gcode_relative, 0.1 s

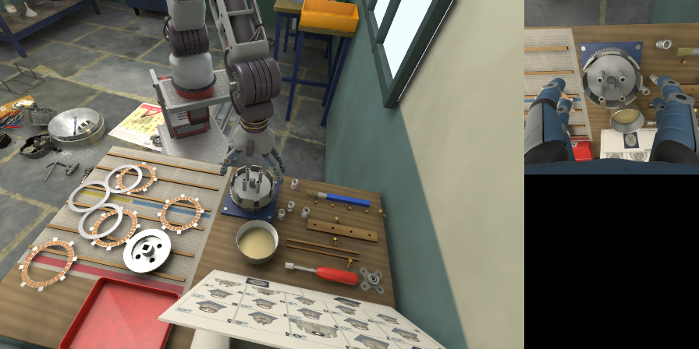R 839 10 128, 0 1 -100, 58 81 1, 126, tips 19 -74 146, 18 74 147, -18 74 147, -18 -74 147. Camera 1223 -175 626, -56 31 -77, 43 90 5

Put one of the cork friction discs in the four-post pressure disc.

G91 G1 X-1.5 Y-8.1 Z7.6 A0.0 B0.0 C-0.2 S112.4
M100 (thumb) 0.0 2.8 0.0
M100 (index) 0.0 -3.8 0.0
M100 (middle) 0.0 -3.7 0.0
M100 (ring) 0.0 3.7 0.0
